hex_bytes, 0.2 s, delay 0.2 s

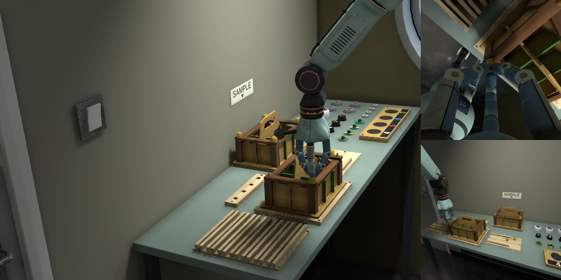R 220 630 1409, -1 100 0, 26 0 96, 5, tips 0 -12 147, 9 5 147, -9 5 147. Base. Camera 772, -3 35 94, 100 8 0

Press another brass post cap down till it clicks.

7FF800850800800800FFF8007F57FB7EF7F57F6800800800800800800
